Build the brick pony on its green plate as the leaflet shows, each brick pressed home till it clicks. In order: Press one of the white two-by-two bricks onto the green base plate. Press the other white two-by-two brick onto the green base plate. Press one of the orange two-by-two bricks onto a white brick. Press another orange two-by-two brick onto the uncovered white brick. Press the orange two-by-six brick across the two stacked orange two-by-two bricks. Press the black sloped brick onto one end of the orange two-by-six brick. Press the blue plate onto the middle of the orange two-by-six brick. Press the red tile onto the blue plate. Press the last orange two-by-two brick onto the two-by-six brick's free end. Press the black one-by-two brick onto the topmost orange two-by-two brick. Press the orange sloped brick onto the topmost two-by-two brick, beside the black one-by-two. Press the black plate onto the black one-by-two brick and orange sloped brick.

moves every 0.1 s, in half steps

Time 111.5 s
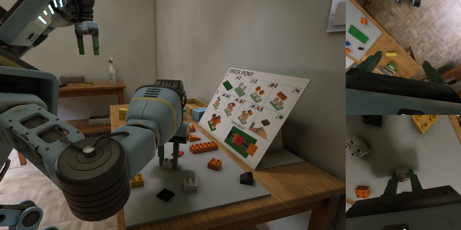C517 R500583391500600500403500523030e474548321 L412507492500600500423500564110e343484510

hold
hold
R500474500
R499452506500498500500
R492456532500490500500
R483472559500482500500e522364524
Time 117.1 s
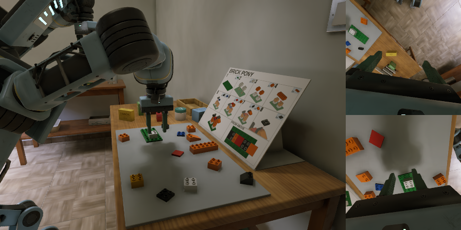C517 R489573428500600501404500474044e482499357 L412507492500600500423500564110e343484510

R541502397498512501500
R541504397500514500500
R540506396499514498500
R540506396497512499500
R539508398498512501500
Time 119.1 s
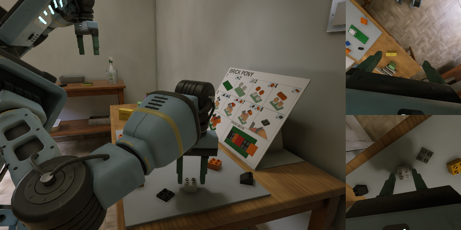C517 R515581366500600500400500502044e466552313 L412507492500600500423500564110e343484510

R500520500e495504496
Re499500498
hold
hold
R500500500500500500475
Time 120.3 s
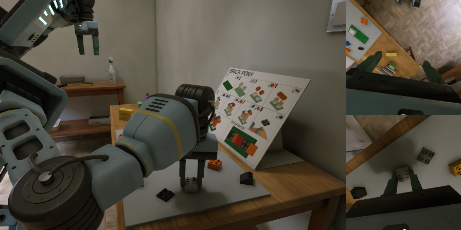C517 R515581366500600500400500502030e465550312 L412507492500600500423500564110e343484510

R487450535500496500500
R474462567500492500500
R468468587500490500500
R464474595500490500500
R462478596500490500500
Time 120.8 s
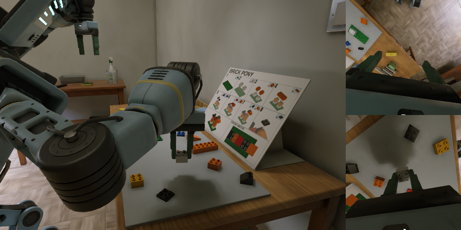C517 R509572381500600499400500496030e473539319 L412507492500600500423500564110e343484510

R461480599503490501500
R461484599503490501500
R461486599500490500500
R462490600500490500500
R462490600503490501500
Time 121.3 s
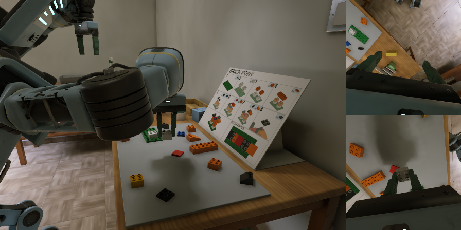C517 R497567410500600499401500486030e482520336 L412507492500600500423500564110e343484510

R462494600503490501500
R462498600503490501500
R462504600500490500500
R462508600502488499500
R463514598502490499500e505478597
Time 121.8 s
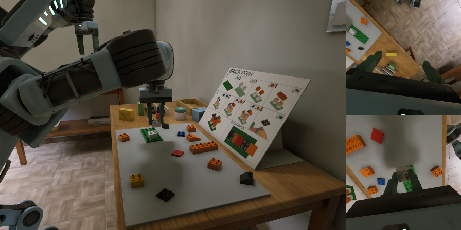C517 R487567435500600499403500477030e486506361 L412507492500600500423500564110e343484510

R464524595503490501500e506498594
R469536584501490502500e503508586
R473542570500492500500
R483542547502494499500
R490536528502496499500
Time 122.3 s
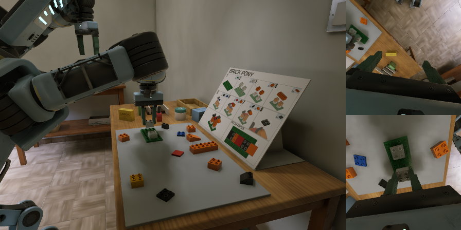C517 R478576458500600499405500468030e486506383 L412508493500600500423500564110e343484510

R496520512
R499506503500498500500
R500500500
hold
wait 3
R500510500500502500500
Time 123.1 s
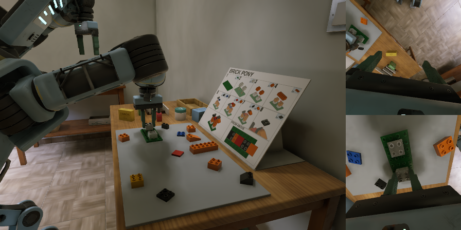C517 R477579459500600500406500467030e486507385 L412507492500600500423500564110e343484510

R502518499
R502514496
R500502493
R499500498
R499500506
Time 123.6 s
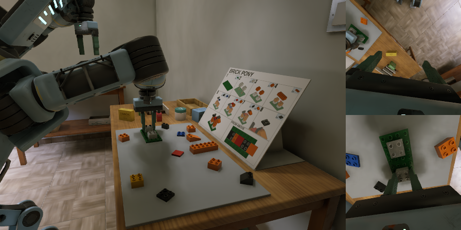C517 R477581459500600500405500468030e486508384 L412507492500600500423500564110e343484510

R501500509
R503500505
R502500496
R502502492
R500516496
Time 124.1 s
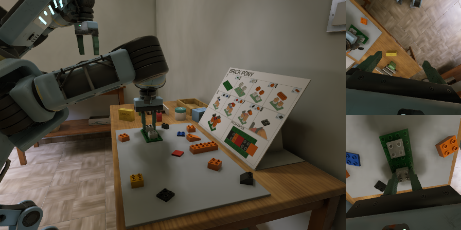C517 R478581459500600500405500468030e486508385 L412507492500600500423500564110e343484510

R498530501
R498530501
R498524501
R498508501
R498494501
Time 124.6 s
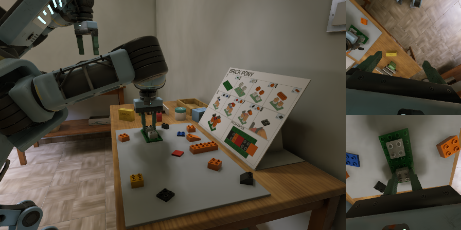C517 R478582459501600500405501468030e486508385 L412508492500600500423500564110e343484510

hold
R498500501
hold
hold
R500500500
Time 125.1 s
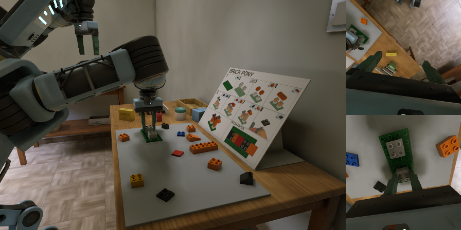C517 R478582459500600500405500468030e486508385 L412507492500600500423500564110e343484510

hold
hold
R500500500500500500514
hold
hold
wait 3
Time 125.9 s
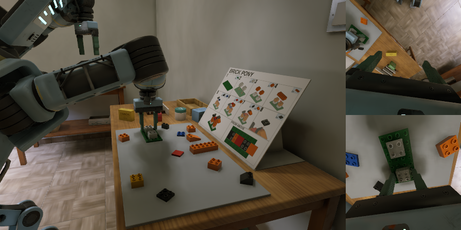C517 R478582459500600500405500468044e486508385 L412507492500600500423500564110e343484510

R500476500
R496454498500498500500
R479456482500490500500
R457474463500478500500e502492466
R444492450500470500500e504500459
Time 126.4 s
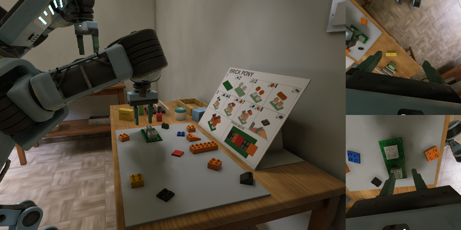C517 R473574455500600500408500460044e486505381 L412507492500600500423500564110e343484510

R436506446500468500500e506506461
R438514447501470502500e504508466
R444518453499472503500
R457516463498478501500
R468512473498484501500
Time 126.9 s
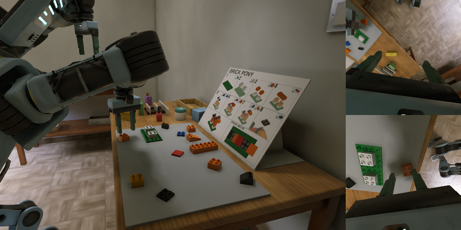C517 R457577441500600500423500436044e487506372 L412507492500600500423500564110e343484510

R484506486500492500500
R495502496
hold
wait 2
R498516501
R496530500500498500500
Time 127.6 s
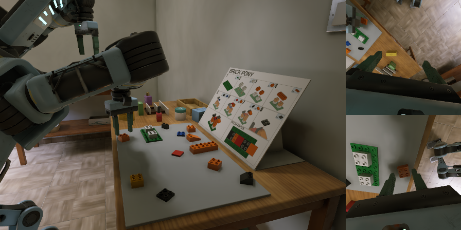C517 R456579440500600500425500434044e487506372 L412507492500600500423500564110e343484510

R497530499
R500520500
R500510500
hold
hold
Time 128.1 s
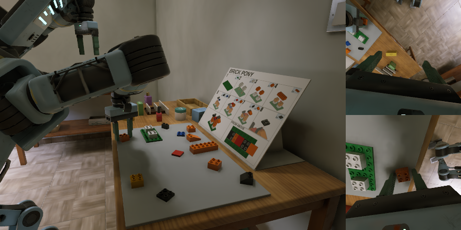C517 R455584440500600500425500434044e487508373 L412507492500600500423500564110e343484510

R500500500500500500475
hold
hold
hold
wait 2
R500474500
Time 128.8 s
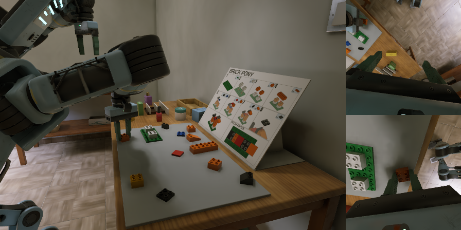C517 R455584440500600500425500434030e487508373 L412507492500600500423500564110e343484510

R504450500500502500500
R525450503500512500500
R550464508498524501500
R571480511498530501500e504510483
R583490511500532500500
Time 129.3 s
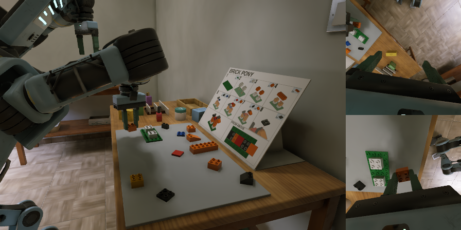C517 R465573442500600500416499446030e487506369 L412507492500600500423500564110e343484510

R579498508502532499500
R569504508501528497500
R555508507499522498500
R539508506499516498500
R521506503
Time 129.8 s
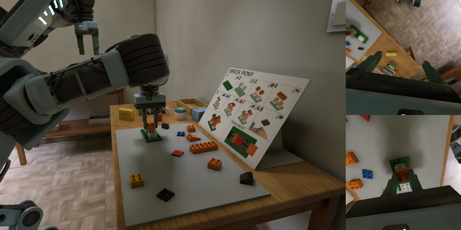C517 R482574444500600500406500467030e487508368 L412507492500600500423500564110e343484510

R507502500500502500500
hold
hold
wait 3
R498510501
R498518501
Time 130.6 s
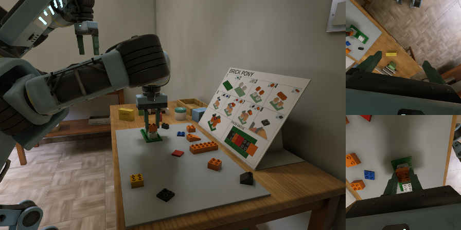C517 R483575444500600500405500468030e487508368 L412507492500600500423500564110e343484510

R502514499
R504504495
R504504500
R499504506
R496502505
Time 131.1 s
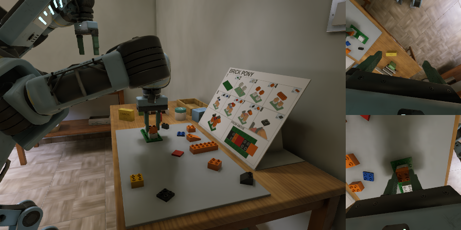C517 R483577444500600500405500468030e488509369 L412507492500600500423500564110e343484510

R494502502
R498502497
R503504493
R502518496
R502532499
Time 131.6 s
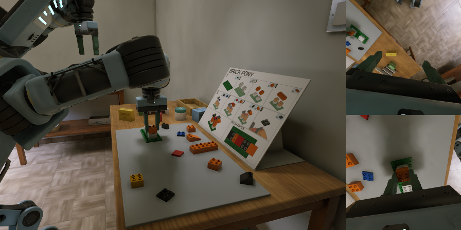C517 R483577444500600500405500468030e488509368 L412507492500600500423500564110e343484510

R501530502
R500526500
R502510499
R502496499
hold
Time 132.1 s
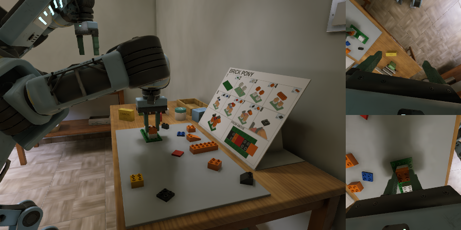C517 R483577444500600500405500468030e488509368 L412508493500600500423500564110e343484510

R500502500
R498504501
hold
hold
R500502500500500500514
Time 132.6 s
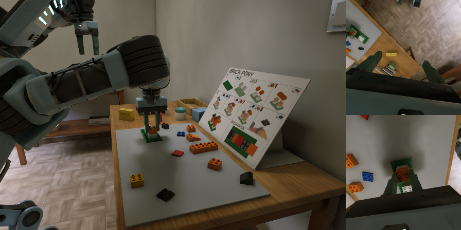C517 R483577444500600500405500468030e488509369 L412507492500600500423500564110e343484510

hold
hold
hold
hold
hold
R500474500
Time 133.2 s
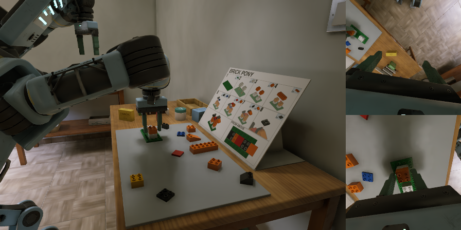C517 R483577444500600500405500468044e488509369 L412507492500600500423500564110e343484510

R505452504
R531458515500502500500e498492511
R562482529500504500500e501502528
R583504539500506500500e504512543
R589516542500508500500
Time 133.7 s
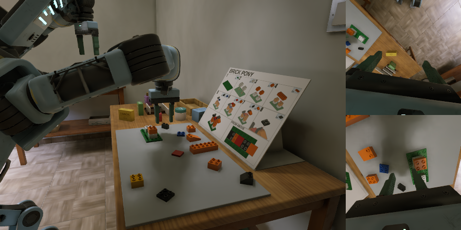C517 R497571451500600500404500471044e487508374 L412508492500600500423500564110e343484510

R589522542500508500500
R589524542500508500500
R584524538501506497500
R575522535501506497500
R559518529
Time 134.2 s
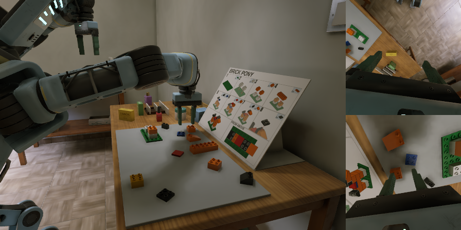C517 R518577462499600500403499477044e487513391 L412507492500600500423500564110e343484510

R542514521502504499500
R524506511
R508502505
R501500502499500498500
hold
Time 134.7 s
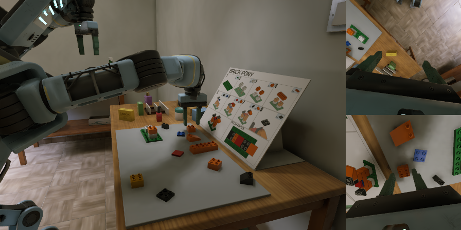C517 R522578464500600500402500478044e486516397 L412507492500600500423500564110e343484510

R500500500
hold
hold
R498514501
R498528501
R498530501
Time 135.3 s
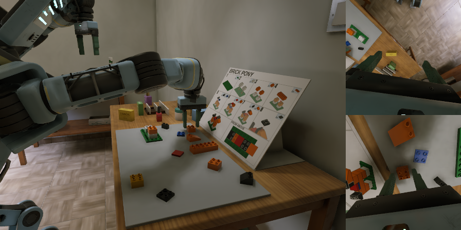C517 R522582464500600500402500478044e486517397 L412507492500600500423500564110e343484510

R500522500
R500510500500498500500
hold
R500500500
R500500500500500500475
hold
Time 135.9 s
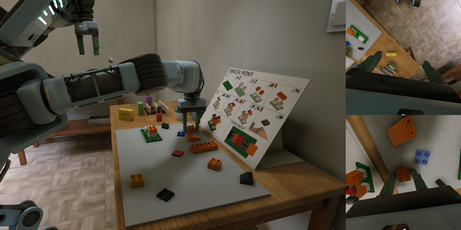C517 R522584464500600500403500478044e486519397 L412507492500600500423500564110e343484510

hold
hold
hold
hold
R500476500
R494452499
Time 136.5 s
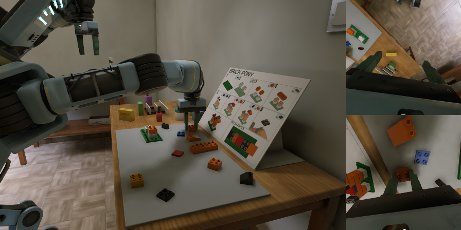C517 R522582464500600500403500478030e486518397 L412507492500600500423500564110e343484510

R466450498500498500500
R435464495500496500500
R414478492500494500500
R401488490499492503500
R395496489499492503500
